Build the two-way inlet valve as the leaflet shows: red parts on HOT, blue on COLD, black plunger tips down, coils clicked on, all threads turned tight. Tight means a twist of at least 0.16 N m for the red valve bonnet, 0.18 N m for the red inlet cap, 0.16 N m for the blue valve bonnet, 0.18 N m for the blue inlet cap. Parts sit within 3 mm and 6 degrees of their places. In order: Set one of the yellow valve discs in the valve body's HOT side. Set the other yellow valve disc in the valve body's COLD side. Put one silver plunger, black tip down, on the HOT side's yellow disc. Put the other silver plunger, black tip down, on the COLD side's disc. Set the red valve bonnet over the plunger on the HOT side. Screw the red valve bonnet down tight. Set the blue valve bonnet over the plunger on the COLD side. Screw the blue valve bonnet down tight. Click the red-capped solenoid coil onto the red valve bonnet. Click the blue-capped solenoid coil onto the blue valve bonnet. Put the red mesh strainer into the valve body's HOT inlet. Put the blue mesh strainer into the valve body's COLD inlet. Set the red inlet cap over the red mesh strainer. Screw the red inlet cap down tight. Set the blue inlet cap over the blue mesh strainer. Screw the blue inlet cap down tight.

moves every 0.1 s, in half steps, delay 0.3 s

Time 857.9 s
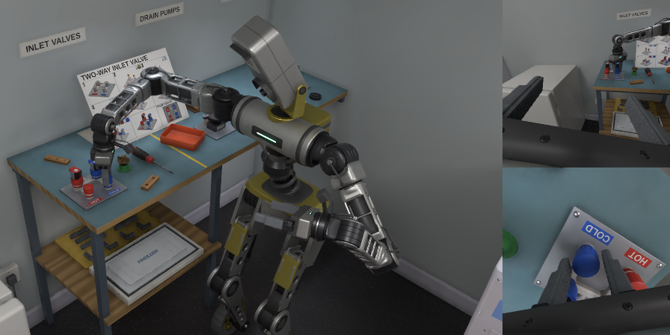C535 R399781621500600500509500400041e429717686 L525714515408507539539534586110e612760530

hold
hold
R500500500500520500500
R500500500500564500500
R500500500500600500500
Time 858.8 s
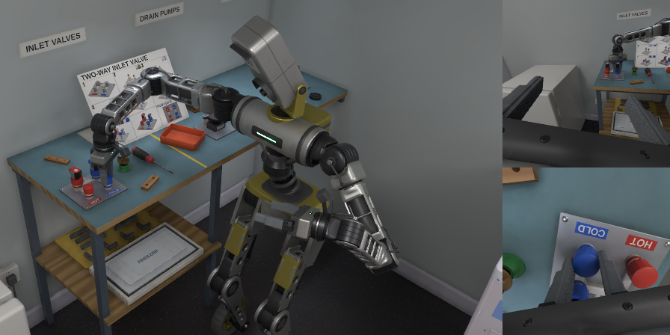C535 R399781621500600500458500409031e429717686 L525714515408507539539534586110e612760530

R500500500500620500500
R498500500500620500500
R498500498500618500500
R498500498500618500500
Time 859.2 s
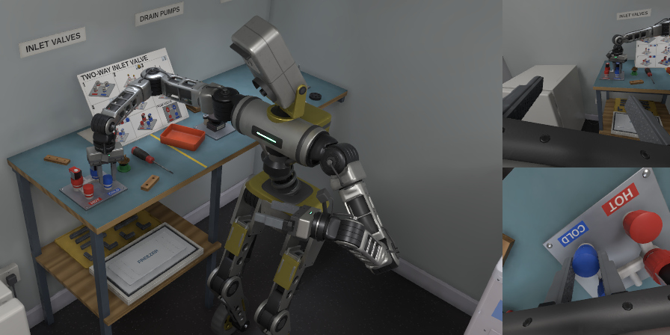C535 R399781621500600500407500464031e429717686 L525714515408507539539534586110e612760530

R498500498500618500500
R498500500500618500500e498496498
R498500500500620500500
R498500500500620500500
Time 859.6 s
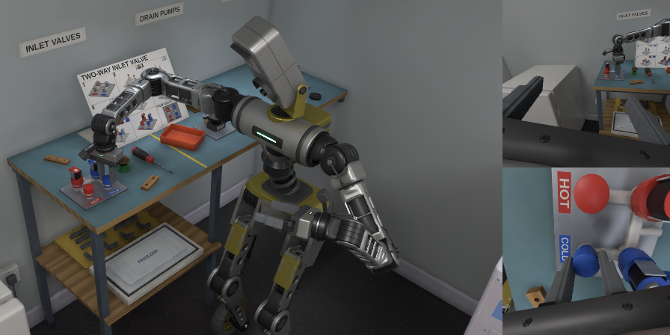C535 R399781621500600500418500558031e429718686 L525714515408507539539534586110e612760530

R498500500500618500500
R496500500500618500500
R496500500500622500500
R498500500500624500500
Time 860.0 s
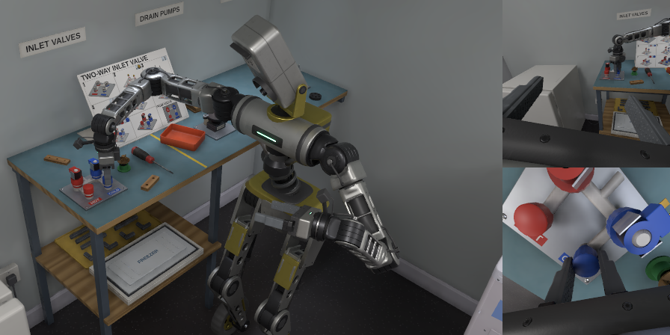C535 R399781621500600500481500598031e429717686 L525714515408507539539534586110e612760530

R500500500500624500500
R500500500500614500500
R500500500500594500500
R500500498500568500500e498494498 Le500500498
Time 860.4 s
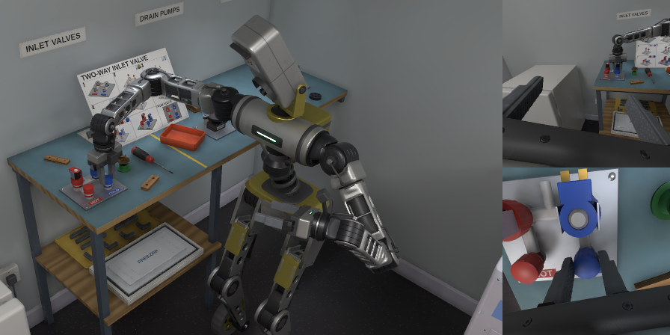C535 R399781621500600500570500571032e429718686 L525714515408507539539534586110e612760530

R500500498500546500500
R498500500500530500500
R498500500500516500500
hold
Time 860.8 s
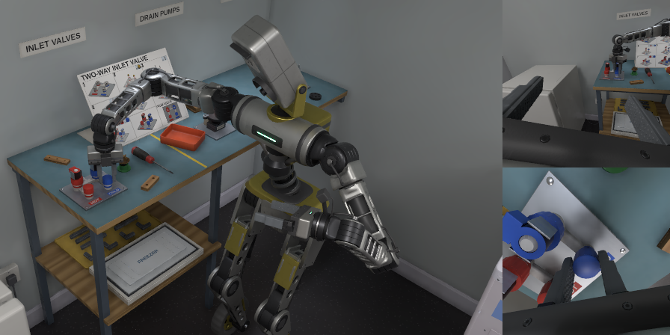C535 R399781621500600500597500524032e429717686 L525714515408507539539534586110e612760530

hold
R498500500500516500500
R498500500500526500500
R498500500500522500500
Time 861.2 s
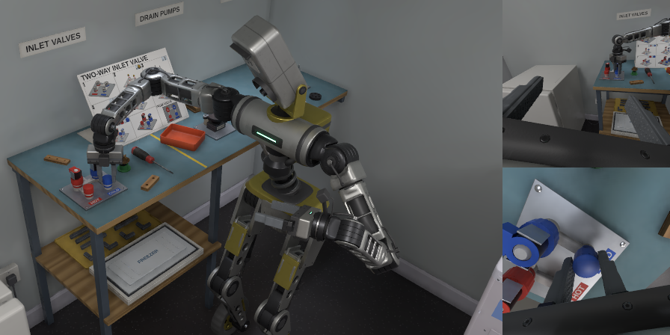C535 R399781621500600500599500511032e429717686 L525714515408507539539534586110e612760530

hold
hold
R498500500500500500510
hold
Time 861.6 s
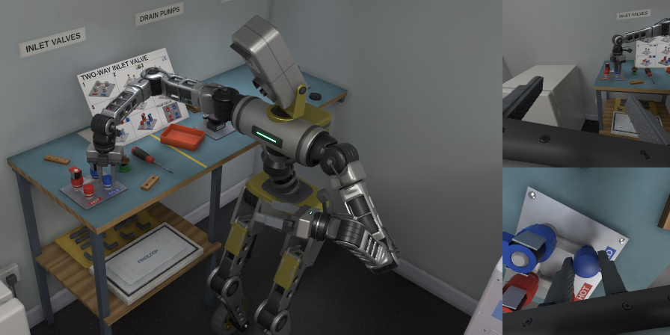C535 R399781621500600500600500498031e429717686 L525714515408507539539534586110e612760530

hold
hold
R502500500500494500500
R500500500500458500500
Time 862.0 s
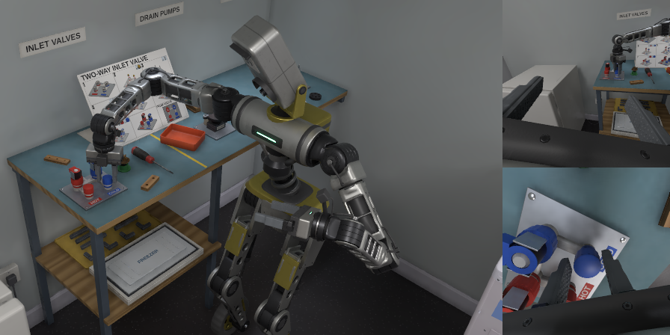C535 R399781621500600500600500498041e429717686 L524714515408507539539534586110e612760530

R500500500500418500500
R500500500500398500500
R500500500500394500500
R500500500500394500500
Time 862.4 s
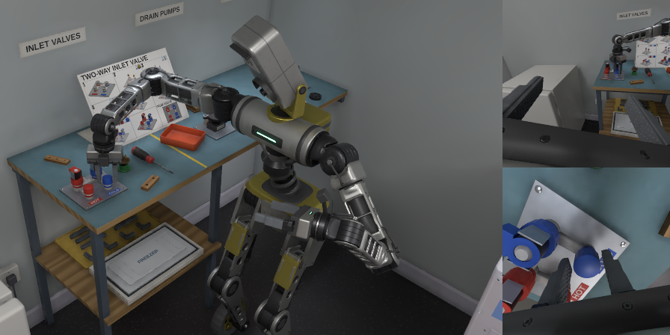C535 R399781621500600500596500528041e429717686 L525714515408507539539534586110e612760530

R500500500500396500500
R500500500500396500500
R500500500500394500500
R500500500500394500500
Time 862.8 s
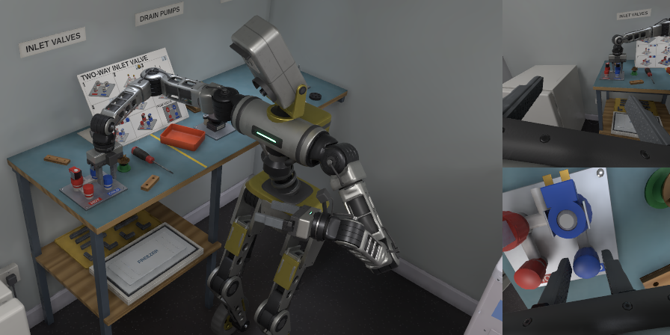C535 R399781621500600500549500587041e429717686 L525714515408507539539534586110e612760530

R500500500500396500500
R500500500500396500500
R500500500500394500500e498494502
R500500500500394500500
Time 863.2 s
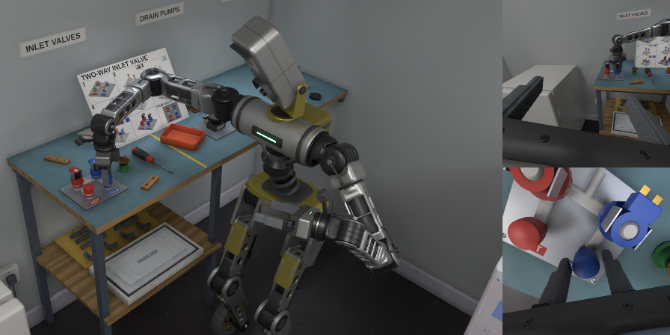C535 R399781621500600500483500598041e429718686 L525714515408507539539534586110e612760530

R500500500498402500500
R500502500500438498500
R500500500
R500500500500496500500
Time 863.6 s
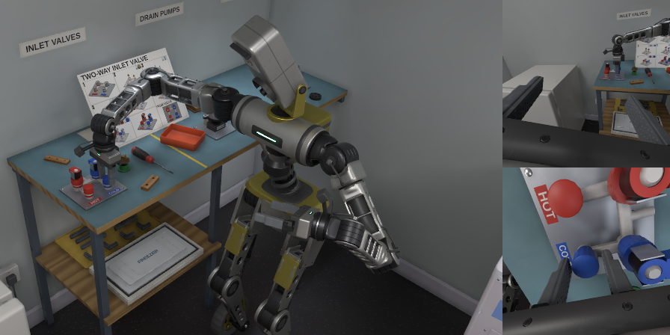C535 R399781621500600500419500558041e429717686 L525714515408507539539534586110e612760530

hold
R500500500
hold
hold
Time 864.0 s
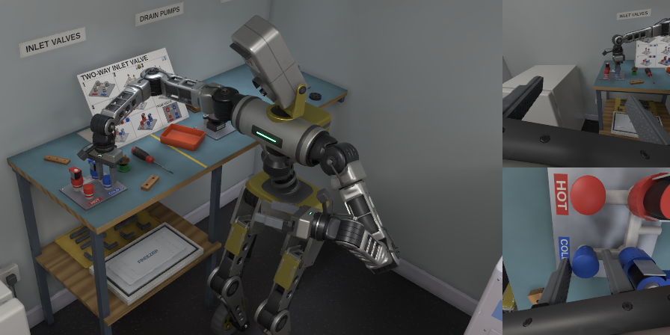C535 R399781621500600500409500542041e429717686 L525714515408507539539534586110e612760530

hold
R500500498
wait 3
R500500500500500500479
hold
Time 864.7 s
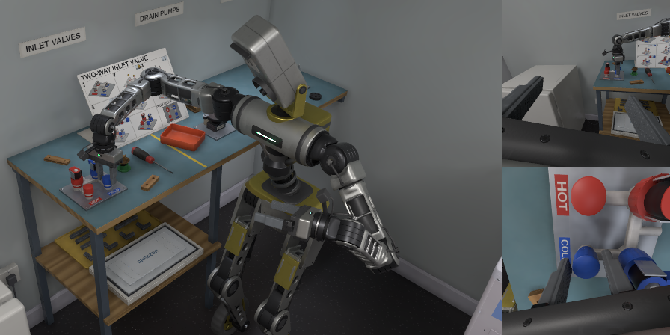C535 R399781621500600500409500542041e429717686 L525714515408507539539534586110e612760530

hold
hold
R498500500500524500500
R498500500500564500500
R500500502500594500500
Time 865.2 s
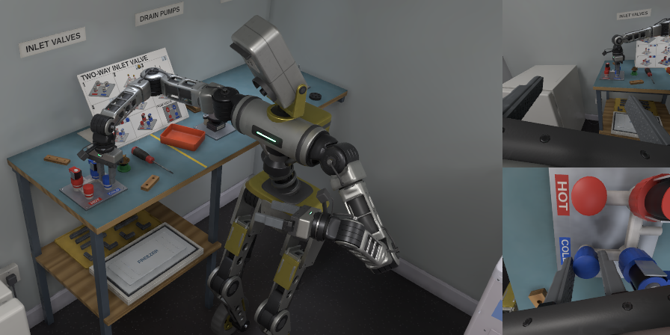C535 R399781621500600500409500542031e429717686 L525714515408507539539534586110e612760530

R500500502500608500500
R500500500500608500500
R500500500500606500500
R500500500500610500500
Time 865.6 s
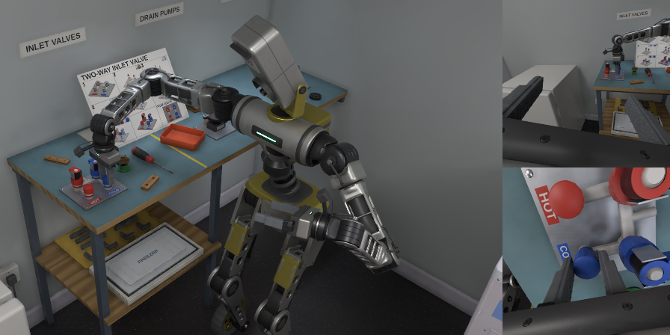C535 R399781621500600500431500573033e429717686 L525714515408507539539534586110e612760530

R500500500500608500500
R500500498500608500500
R500500498500608500500e498494498 Le500500498
R500500498500608500500
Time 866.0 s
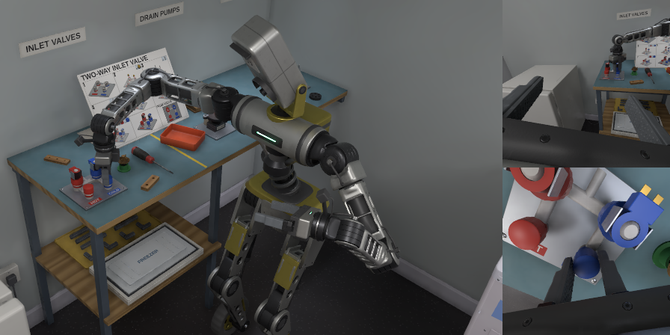C535 R399781621500600500501500600032e429718686 L525714515408507539539534586110e612760530

R500500498500608500500
R500500498500596500500
R498500498498582500500
R498500498498562500500
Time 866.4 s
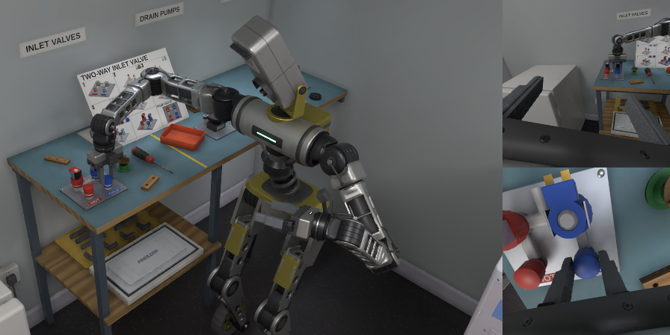C535 R399781621500600500571500570032e429717686 L525714515408507539539534586110e612760530

R498500498500542500500
R498500500500528500500
hold
R498500500
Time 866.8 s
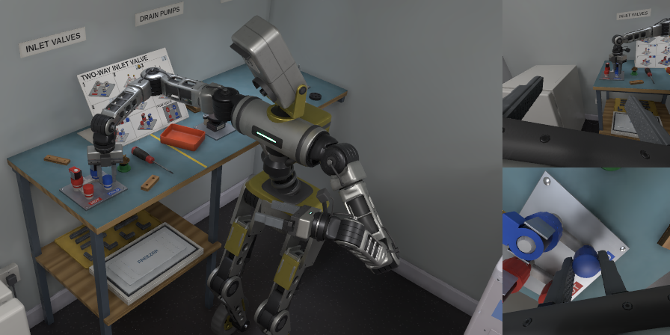C535 R399781621500600500598500518032e429717686 L525714515408507539539534586110e612760530

hold
hold
R498500500500504500510
R498500500502504500509
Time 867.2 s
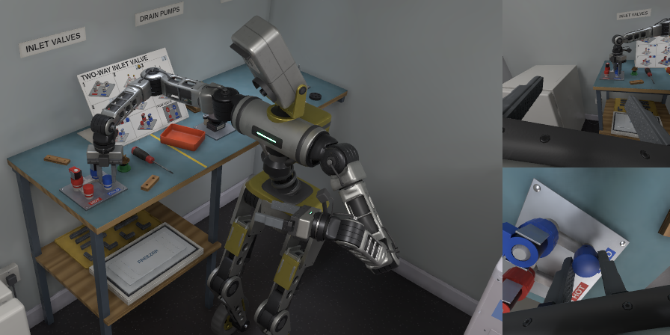C535 R399781621500600499599500510032e429717686 L525714515408507539539534586110e612760530

hold
R500500500500500500500
R500482500498498502500
R500450500500494502500
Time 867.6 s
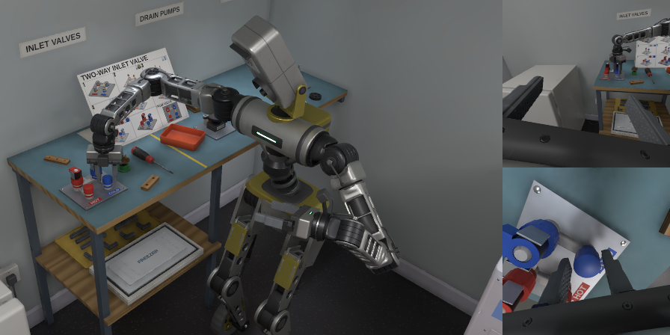C535 R399781621500600500600500509041e429717686 L525714515408507539539534586110e612760530

R500430500499476506519
R500432500499446516500
R500442502500424524500
R500450502502416526500
